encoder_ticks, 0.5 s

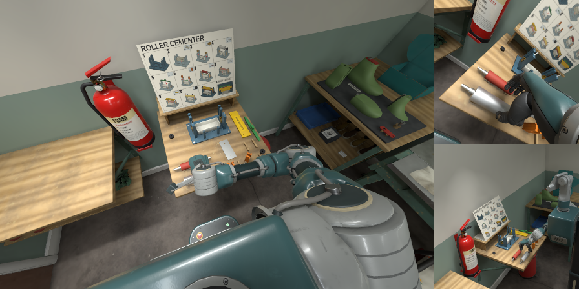R joints 32 36 -80 131 1 -94 80, 352 -14 84, 1 -1 -100, 100 4 1, 56, tips 15 11 125, 21 82 125, 4 83 126, -13 83 122, -27 84 109. Torso joints 805. Base. Head -19 59. Camera 116 -25 690, 48 -16 -86, -32 -95 0
2416,2455,1133,3544,2054,973,2962,56,15,11,125,21,82,125,4,83,126,-13,83,122,-27,84,109,805,0,0,2048,1834,2721

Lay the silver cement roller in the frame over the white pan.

2397,2455,1124,3518,2032,998,2973,56,15,11,125,21,82,125,4,83,126,-13,83,122,-27,84,109,805,0,0,2048,1834,2721
